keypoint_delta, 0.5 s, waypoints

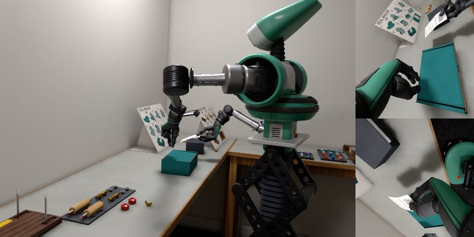R 138 350 1860, -96 27 -12, 27 96 3, 0, tips 15 39 124, 24 49 125, 6 50 125, -10 43 56, -22 42 51. L -11 351 1623, -1 100 2, 30 3 -95, 8, tips 15 -36 124, 24 -58 126, 6 -58 126, -10 -40 66, -21 -39 60. Base. Camera 1292, 1 14 99, 100 -5 0

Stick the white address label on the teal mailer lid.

R456501357497495516499504515t501513495i498494498m499494497r500500500l500500500 L500499500501501496498501505t500500500i500500500m500500500r500500500l500501499 B500500500
